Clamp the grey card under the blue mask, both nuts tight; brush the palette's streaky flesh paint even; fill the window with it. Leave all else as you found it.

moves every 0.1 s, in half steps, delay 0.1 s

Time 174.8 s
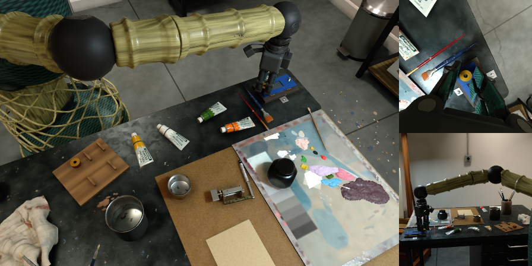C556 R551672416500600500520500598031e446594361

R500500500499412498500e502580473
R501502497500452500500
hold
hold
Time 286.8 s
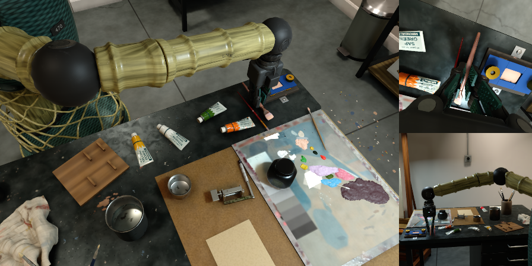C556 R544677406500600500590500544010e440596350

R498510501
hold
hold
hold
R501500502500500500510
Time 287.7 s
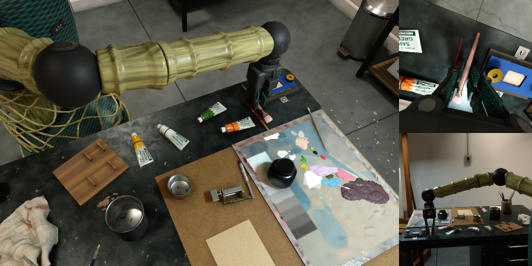C556 R544679406500600500590500544019e440596350

R500466500
R496446498500500500507e491476496
R488434496e485470490
R478428490500500500523e478464483
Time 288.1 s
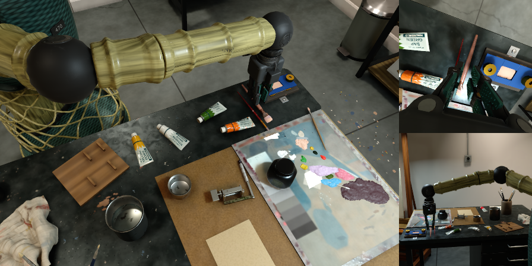C556 R544670405500600500590500544025e439593350

R466418486e468456475
R462424483500500500513
R470442485
R481466492
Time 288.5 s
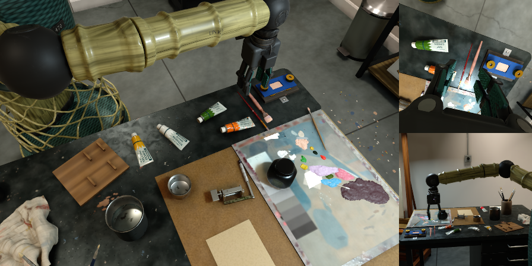C556 R536653402501600500590499544050e431582344

R492486498
hold
hold
hold
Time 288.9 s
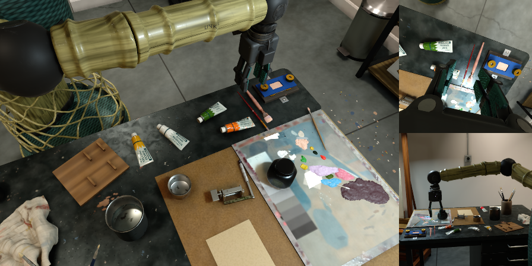C556 R535651401500600500590500544050e430581343

hold
hold
hold
hold
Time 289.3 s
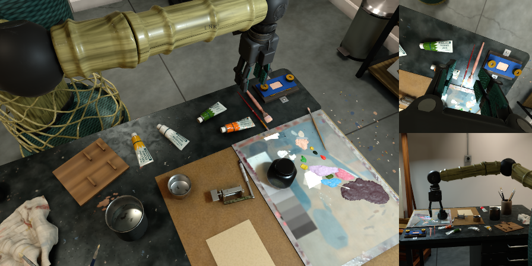C556 R535651401500600500590500544050e430581343

hold
hold
hold
hold
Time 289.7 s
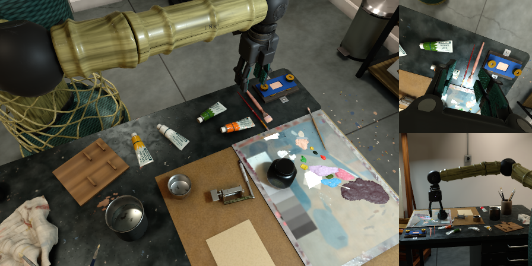C556 R535651401500600500590500544050e430581343

done
